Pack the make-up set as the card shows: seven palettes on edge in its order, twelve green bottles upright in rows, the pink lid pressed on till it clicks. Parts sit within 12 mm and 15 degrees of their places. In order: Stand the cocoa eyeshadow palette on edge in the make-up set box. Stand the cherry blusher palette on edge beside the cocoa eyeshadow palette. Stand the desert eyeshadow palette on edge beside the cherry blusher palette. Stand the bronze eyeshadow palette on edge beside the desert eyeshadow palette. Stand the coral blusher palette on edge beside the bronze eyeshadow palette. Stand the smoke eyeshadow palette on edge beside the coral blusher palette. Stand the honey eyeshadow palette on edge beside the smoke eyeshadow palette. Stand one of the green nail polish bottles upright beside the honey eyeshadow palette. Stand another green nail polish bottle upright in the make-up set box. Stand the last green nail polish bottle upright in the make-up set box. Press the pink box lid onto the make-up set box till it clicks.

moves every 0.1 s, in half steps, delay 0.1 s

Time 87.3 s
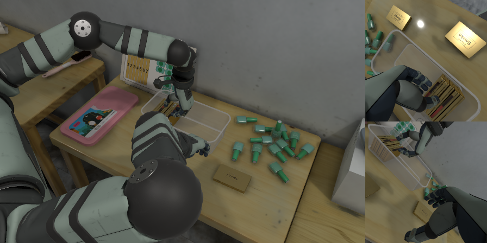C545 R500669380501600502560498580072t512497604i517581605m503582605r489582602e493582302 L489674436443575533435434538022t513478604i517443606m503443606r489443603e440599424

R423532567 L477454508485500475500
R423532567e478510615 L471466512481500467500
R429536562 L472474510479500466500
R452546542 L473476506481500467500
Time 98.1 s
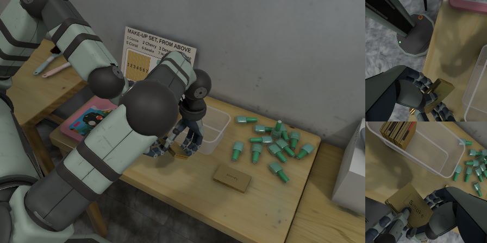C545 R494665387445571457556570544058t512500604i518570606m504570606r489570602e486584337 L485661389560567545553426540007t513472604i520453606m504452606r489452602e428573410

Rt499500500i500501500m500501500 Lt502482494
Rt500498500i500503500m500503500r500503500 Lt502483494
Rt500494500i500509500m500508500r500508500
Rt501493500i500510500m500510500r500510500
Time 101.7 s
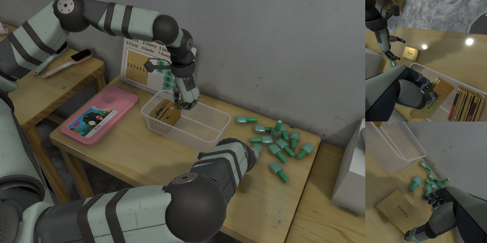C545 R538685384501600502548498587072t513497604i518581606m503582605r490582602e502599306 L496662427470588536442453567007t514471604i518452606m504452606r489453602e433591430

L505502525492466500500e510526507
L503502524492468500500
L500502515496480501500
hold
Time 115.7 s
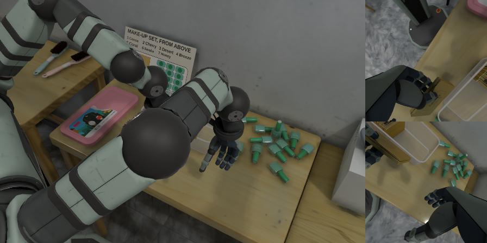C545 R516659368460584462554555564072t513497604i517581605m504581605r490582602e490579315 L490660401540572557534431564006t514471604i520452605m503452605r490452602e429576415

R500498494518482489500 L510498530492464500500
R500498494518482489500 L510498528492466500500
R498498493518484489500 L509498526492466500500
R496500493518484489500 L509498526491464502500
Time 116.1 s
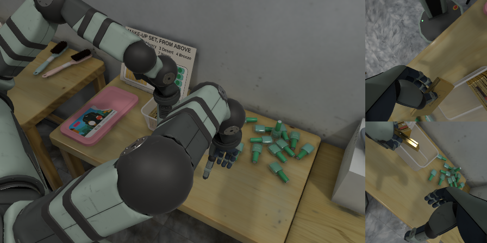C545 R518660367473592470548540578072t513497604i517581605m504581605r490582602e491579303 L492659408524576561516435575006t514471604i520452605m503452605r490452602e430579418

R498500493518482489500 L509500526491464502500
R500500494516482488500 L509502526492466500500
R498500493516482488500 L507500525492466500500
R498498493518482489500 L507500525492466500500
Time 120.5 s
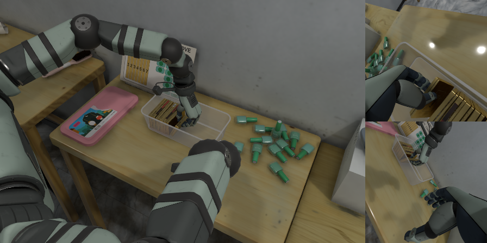C545 R519660363499600500522500597072t513497604i517581605m504581605r490582602e490589277 L497686431465591521429459557006t512470604i517451605m505451605r490452601e435608438

hold
Lt500487495i500508497m500504498r500501500
Lt501500500i500501500m500501500r500501500
Lt500501500i500499500m500499500r500499500
hold
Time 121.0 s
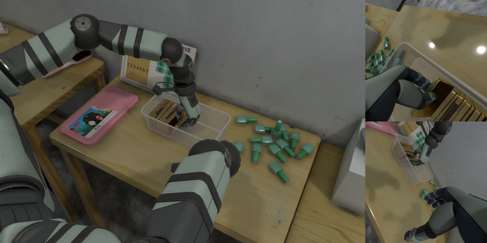C545 R519660363499600500522500597072t513497604i517581605m504581605r490582602e490589277 L497686431465591521429459557009t513472604i517450605m505451606r490452601e435608438

Lt499500500i500499500m500499500r500498500
Li500499500m500498500r500498500
Lt499504500i500495500m500494500r500495500
Lt500506500i500494500m500493500r500494500
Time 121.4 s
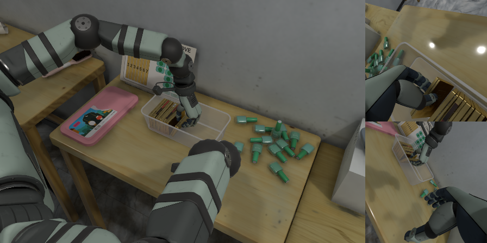C545 R519660363499600500522500597072t513497604i517581605m504581605r490582602e490589277 L497686431465591521429459557012t512473604i517448605m505449606r490450601e435608438

Lt500505500m499495500
Li501497500r499497501
L496496499504494501500r499498501
L494488498510480501500
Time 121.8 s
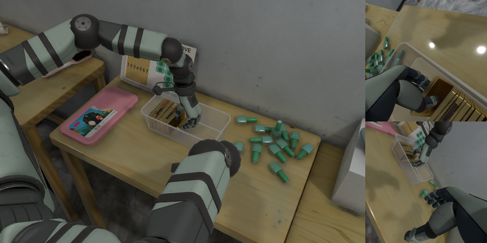C545 R519660363499600500522500597072t513497604i517581605m504581605r490582602e490589277 L497686431465591521428459556022t512478604i517443605m504443606r490444602e435608438

L497486497517478507500
L499490498519488520500i500501500
L499496496519496529500
L501496496517498528500
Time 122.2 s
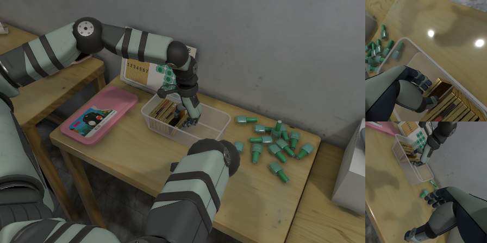C545 R518660364500600500522500597072t513497604i517581605m504581605r490582602e490589277 L497683431453584527428445542023t512478604i518443605m504443606r489443602e439607431

L499492498512500522500
L489488503507502511500e512510460
L478492510e493482515
L476490511e488474526
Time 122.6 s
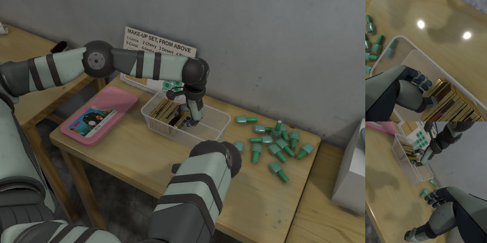C545 R519661363499600500522500597072t513497604i517581605m504581605r490582602e490588277 L496682431442574534436433538023t512478604i518443605m504443606r489443602e447612413

L483478507e492478514
L494456498e497476491
R499498498501500498500 L497438497e493466489
R498498499 L480434504496500493500e472444529
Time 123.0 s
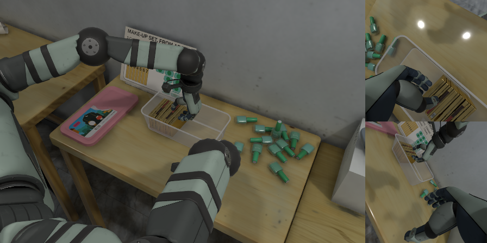C545 R519661364499600500522500597072t513497604i517581605m504581605r490582602e490588277 L494675432442575534436433538023t512478604i518443605m504443606r489443602e445606416

L456444516491500487500e442430581
L436462527489500482500e415438616
L425478528485500479500
L416482529485500475500
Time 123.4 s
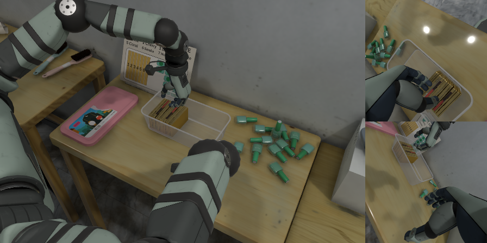C545 R519660364500600500522500597072t513497604i517581605m504581605r490582602e490588277 L485665436451582529429443541023t512478604i518443605m504443606r489443602e433592431

L406480534483500472500
L397480538482500470500
L392482539482500470500
L392482540481500471500
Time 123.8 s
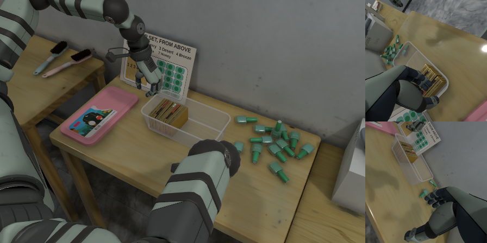C545 R519660364500600500522500597072t513497604i517581605m504581605r490582602e491588277 L466661443470594518419465547023t512478604i518443605m504443606r489443602e402590457

L394482541481500471500
L396482540481500471500
L397484538481500471500
L419488528486500477500
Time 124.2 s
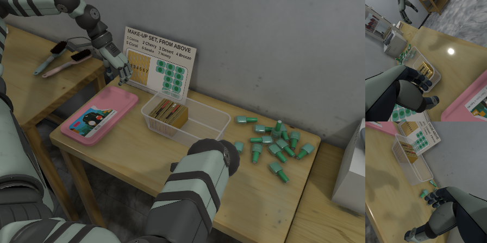C545 R519660364500600500522500597072t513497604i517581605m504581605r490582602e491588277 L444658452493600505414491550023t512478604i518443605m504443606r489443602e365602466

L459494513493500489500
hold
hold
hold
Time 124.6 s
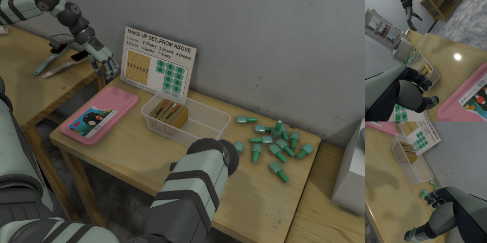C545 R519660364500600500522500597072t513497604i517581605m504581605r490582602e491588277 L436657454501600500414501550023t512478604i518443605m504443606r489443602e350613465

hold
hold
L499500498
hold
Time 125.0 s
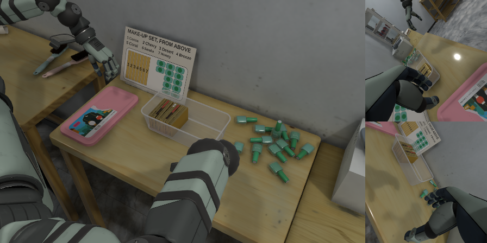C545 R518660364500600500522500597072t513497604i517581605m504581605r490582602e491588277 L436657454500600500414500550023t512478604i518443605m504443606r489443602e351612465

hold
L499498498
hold
B500500501
B504499509
B511496523
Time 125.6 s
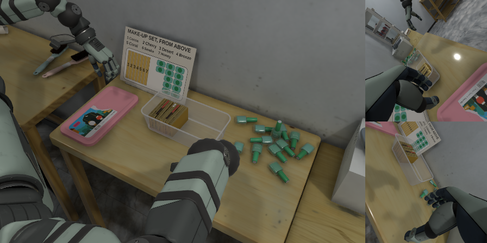C545 R519660364500600500522500597072t513497604i517581605m504581605r490582602e491588277 L436657454500600500413500550023t512478604i518443605m504443606r489443602e351612465

B519494540
B525493553
B529492562
B531491568
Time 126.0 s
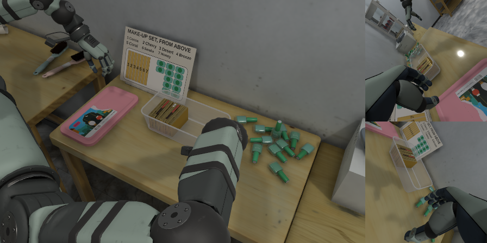C545 R523660380500600500512500599072t513497604i517581605m504581605r490582602e504588291 L431657461500600500409500540023t512478604i518443605m504443606r489443602e345612462

B532491569
R497498497500500500500 B530492564
B526493555
R497498497 B520495543
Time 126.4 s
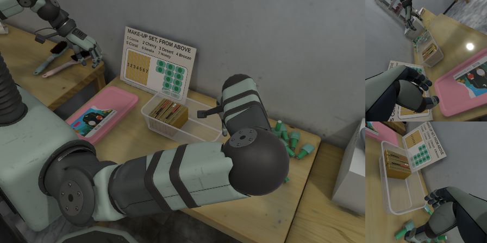C545 R526661411500600500491500600072t513497604i517581605m504581605r490582602e526588320 L420657471500600500402500521023t512478604i518443605m504443606r489443602e335612455

B513497528
B505498512
hold
hold
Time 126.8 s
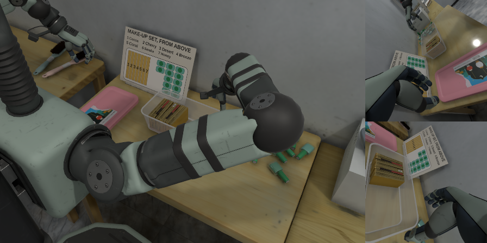C545 R525661425500600500482500598072t513497604i517581605m504581605r490582602e533588334 L413657476500600500401500512023t512478604i518443605m504443606r489443602e330612451

hold
hold
hold
hold
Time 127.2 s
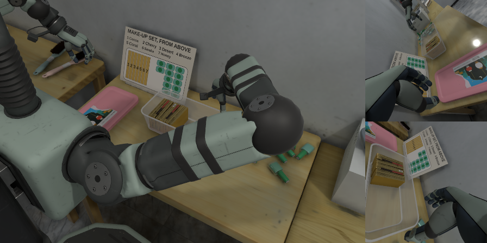C545 R525660424500600500482500598072t513497604i517581605m504581605r490582602e533588334 L413657475500600500401500512023t512478604i518443605m504443606r489443602e331612451

hold
hold
Rt500499500i500502500m500495499r500499500
Rt500497500i498504500m500477493r500485498
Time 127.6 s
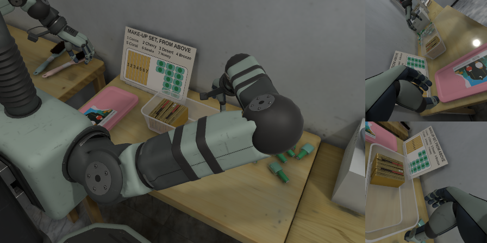C545 R525660424500600500482500598072t513497604i517581605m504581605r490582602e533588334 L413657475500600500401500512023t512478604i518443605m504443606r489443602e331612451

Rt500495499i496506499m501460476r500461485
Rt500494499i496505499m501463462r501455464
Rr502470458
Rr502489468
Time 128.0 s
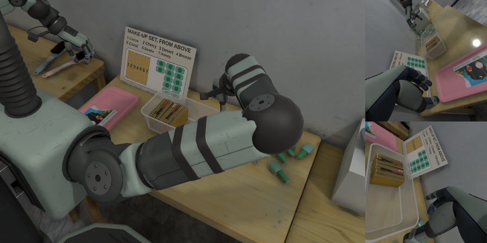C545 R525660424500600500482500598060t512492604i514587604m504543583r490544587e533588334 L414657475500600500401500512023t512478604i518443605m504443606r489443602e331612451

Rm500498494
Rm500500495
R504500499500498500500t500501500i499499500r500500499
R535508502501484496500t500505501i499495501
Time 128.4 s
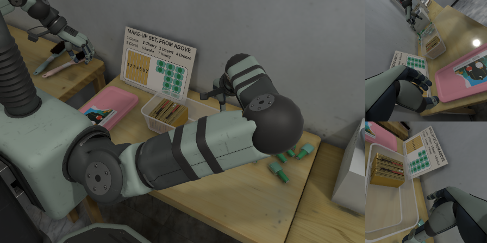C545 R525660424500600500482500598060t512490603i513589604m505536564r492534556e533588334 L414657475500600500401500512023t512478604i518443605m504443606r489443602e331612451

R567516506505470491500t500508501i500492501
R587522509507466492500t500510501i500490501
R593524509507464492500t500511500i500490500
R593526509505464489500t500511500i500490500
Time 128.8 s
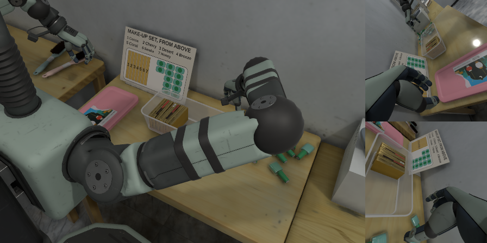C545 R537664426504600503465498594049t513497604i513580605m505537562r492534556e535591337 L413657475500600500401500512023t512478604i518443605m504443606r489443602e331612451

R593524511505464489500t500511500i500490500
R593522511505464489500t500511500i500489500
R593524509505466489500t500511500i500489500
R585522509507468492500t500510500i500490500
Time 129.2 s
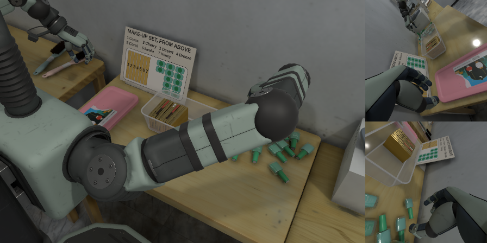C545 R558669429510599509440498580029t513510605i512567605m505537562r492534556e536596348 L414657475500600500401500512023t512478604i518443605m504443606r489443602e331612451

R577520509507470492500t500508500i500495500
R551512505504478493500t500502500i500496500
R519504499t500499500i500498500
Rt501505499i501492499r500500499
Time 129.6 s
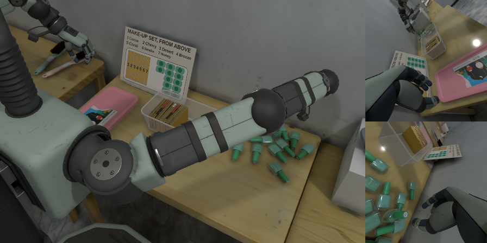C545 R574674431513598516424499565015t513520605i513559605m505537562r492534556e537609362 L414657475500600500401500512023t512478604i518443605m504443606r489443602e331612451

Rt500502500i500499500r499500500
Rt500506499i500494499r500500499
Rt499499500i499503500r500500501
R499504496t500499500
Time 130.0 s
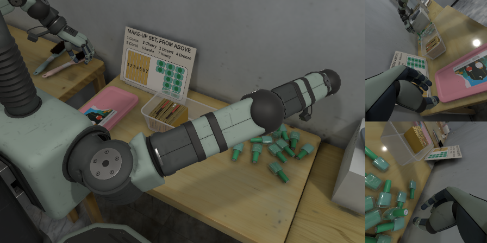C545 R575674431513598516424500565011t513523604i513555605m505537562r491534555e537609362 L413657475500600500401500512023t512478604i518443605m504443606r489443602e331612451

R495514488501496498500
R493524481501494498500
R495528482500496500500
R496528486500498500500r500500499
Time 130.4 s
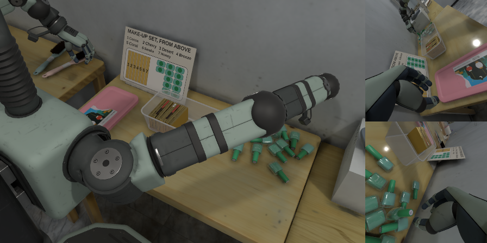C545 R574677429514598516422500563013t513522604i513557605m505537562r492534556e537609360 L414657475500600500401500512023t512478604i518443605m504443606r489443602e331612451

R498526493500498500500
R497520497
R499510498
R499502498
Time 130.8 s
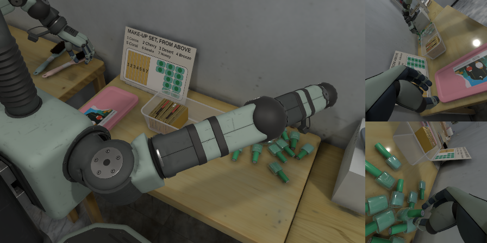C545 R574683428513598516422500562013t513522604i513557605m505537562r492534555e538612360 L414657475500600500401500512023t512478604i518443605m504443606r489443602e331612451

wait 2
Rt500502500i500498500
Rt500504500i500496500
Ri500496500
Rt500504500i500496500
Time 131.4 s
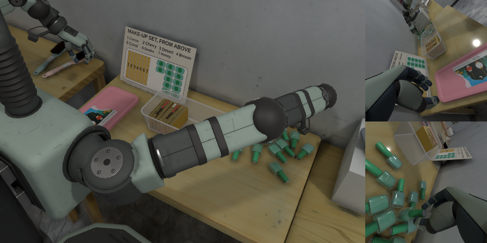C545 R574683427513598516421500562011t513523604i513556605m505537562r492534555e538612360 L414657475500600500401500512023t512478604i518443605m504443606r489443602e331612451

Rt500503500i501496500
Rt500503500i501496500
Rt500499500i500497500
Rt500503499i500496499
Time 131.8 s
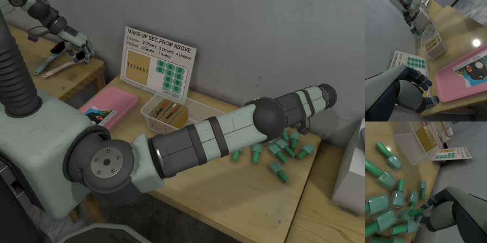C545 R574683427513598516421500562006t513526604i513552606m505537562r492534555e538612360 L414657475500600500401500512023t512478604i518443605m504443606r489443602e331612451

Rt501508497i501493497m500500498r500500498
Rt501511497i501492497m500500497
Rt501511497i502491497r500500497
Ri501491497m500500497
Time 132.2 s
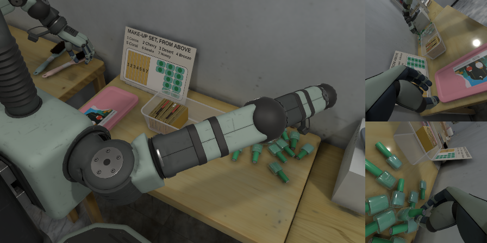C545 R574683427513598516421500562004t513527604i513550605m505537560r492534554e538612360 L414657475500600500401500512023t512478604i518443605m504443606r489443602e331612451

Rr500500498
Ri501490497m500500497r500500498
Rt501510497r500500498
Rt501511497m500500498r500500498
R499496498i502489496m500500498r500501498
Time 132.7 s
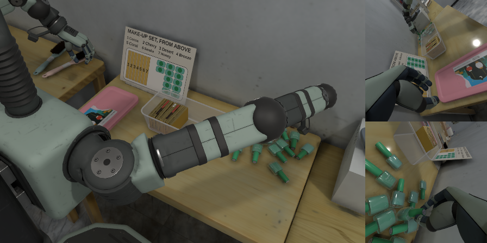C545 R574683427513598516421500562004t513528604i513550605m505537557r492534551e538612360 L414657475500600500401500512023t512478604i518443605m504443606r489443602e331612451

R499486498m500500498r500501498
R499460498t501512496m500500498
R497436497m500500498r500501499
R497426497500498500500i502488496r500501499
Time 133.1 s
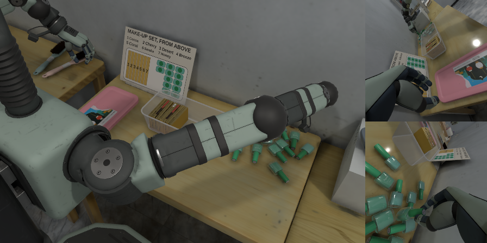C545 R574680427513598516421500562004t513528604i513550605m505537554r492535548e538610360 L414657475500600500401500512023t512478604i518443605m504443606r489443602e331612451

R492428500500496500500
R480432502500496500500t501513496r500501499
R460442507500494500500
R432464511500494500500i502487495
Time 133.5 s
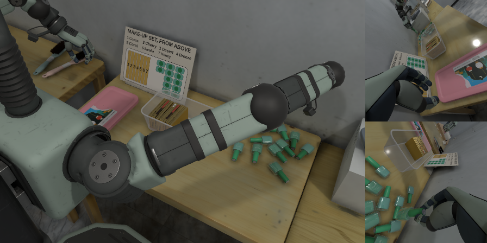C545 R572665428513598517420500560003t513528604i514550605m505537553r492536547e536601358 L414657475500600500401500512023t512478604i518443605m504443606r489443602e331612451

R410486515500496500500
R402494519500496500500e489466482
R402494519500494500500e491476489
R402494519500494500500e492480493
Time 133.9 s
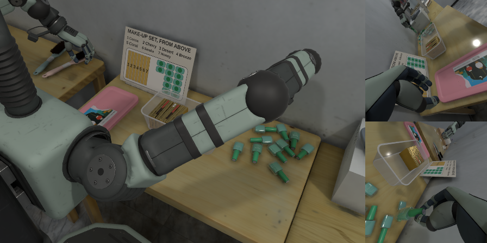C545 R555660432512598517418500557003t513528604i514550605m505537553r491536547e533591353 L413657475500600500401500512023t512478604i518443605m504443606r489443602e331612451

R402494519500494500500
R404494519
R402494519499496502500
R402494519500494500500
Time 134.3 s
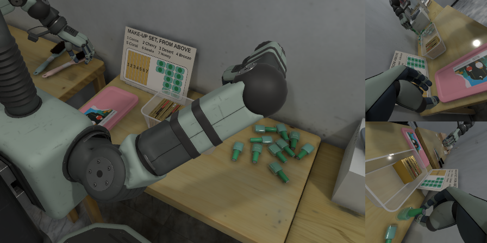C545 R534659436512598517416501554003t513528604i514550605m505537553r491536547e530586352 L414657475500600500401500512023t512478604i518443605m504443606r489443602e331612451

R406498520500494500500
R418504517500494500500
R436510512
R467506505502498501500
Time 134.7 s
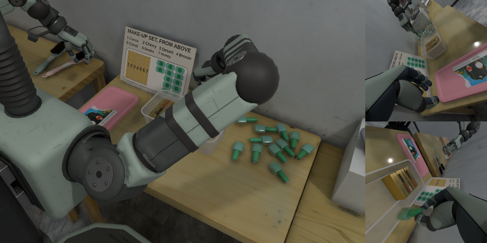C545 R513659440511598517414501551003t513528604i514550605m505537553r491536547e527583356 L413657475500600500401500512023t512478604i518443605m504443606r489443602e331612451

hold
hold
R501500496
hold
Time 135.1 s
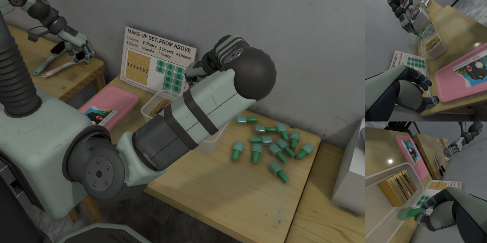C545 R509660441511598518413500550003t513528604i514550605m505537553r491536547e527583357 L413657475500600500401500512023t512478604i518443605m504443606r489443602e331612451

R499506498499500502500
R499526496501498504500
R502544494503498505500e519534506
R502554494
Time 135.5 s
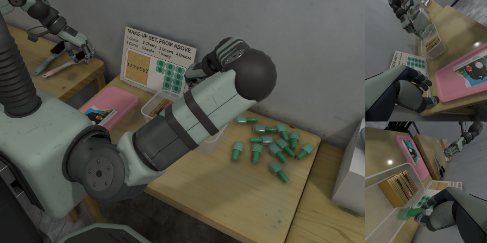C545 R509662441509598518413499549003t513528604i514550605m505537553r491536547e528584358 L413657475500600500401500512023t512478604i518443605m504443606r489443602e331612451

R501556496
R501554498
R500550500
R501540502
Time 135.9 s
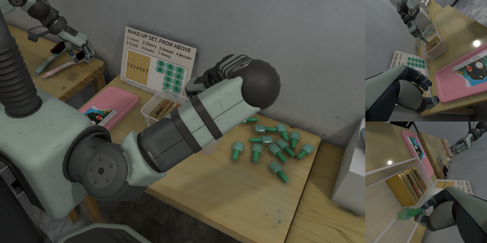C545 R509674441508598519413498549003t513528604i514550605m505537553r491536547e531591360 L414657475500600500401500512023t512478604i518443605m504443606r489443602e331612451

R503528503
R502518501
R500510500
R501504498
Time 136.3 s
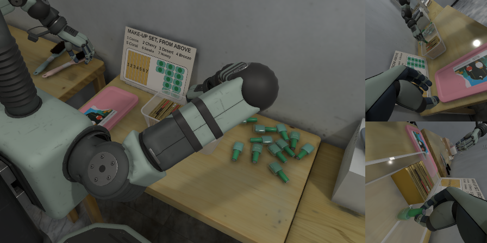C545 R510681442508598519413498549003t513528604i514550605m505537553r491536547e531595363 L413657475500600500401500512023t512478604i518443605m504443606r489443602e331612451

hold
hold
hold
hold
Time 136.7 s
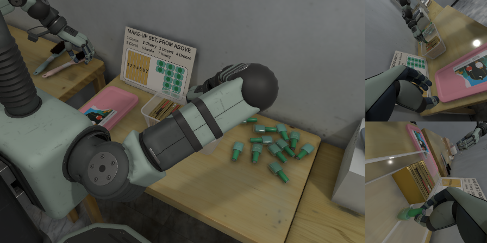C545 R510682442508598519413498549003t513528604i514550605m505537553r491536547e531595363 L413657475500600500401500512023t512478604i518443605m504443606r489443602e331612451

Rt501508497i501492497
Rt500502499i500498499
Rt500499500i500501500
hold
Rt500499500i500501500
Rt500499500
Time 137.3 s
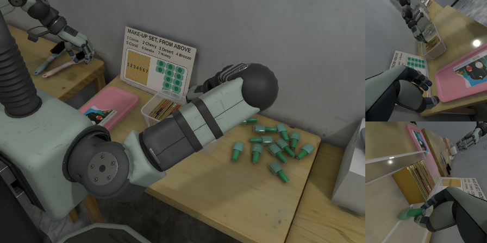C545 R510682442508598519413498549006t513526604i513552605m505537553r491536547e531595363 L413657475500600500401500512023t512478604i518443605m504443606r489443602e331612451

Rt500496500i500503500
Ri500503500
Ri500503500m500500501r500500501
Rm500499505r500499504
R499494498i500502500m500500505
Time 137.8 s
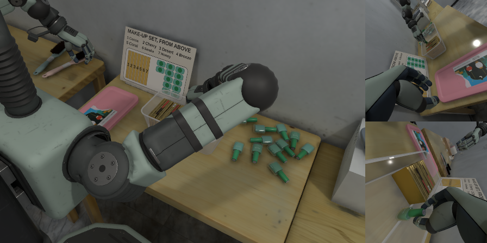C545 R510682442508598519413498549011t513522604i513555605m505537553r491536547e531595363 L413657475500600500401500512023t512478604i518443605m504443606r489443602e331612451

R499474498m500500503r500499504
R502454492i499501500m500500502r500499504
R514448475505496497500m500500502r500499504
R530458455507494496500r500499503
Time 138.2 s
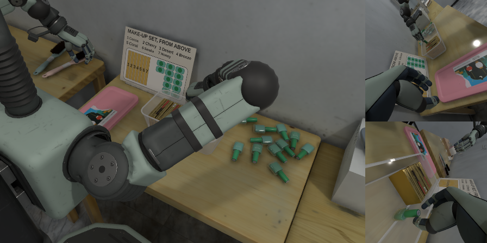C545 R510677441508598519413498549012t513522604i513557605m505537558r492535552e531592361 L413657475500600500401500512023t512478604i518443605m504443606r489443602e331612451

R545482432507492496500m500500502
R556500417508492494500m500500502e520506418
R560508412508492494500r500500501e518512413
R563508410507494496500m500500502
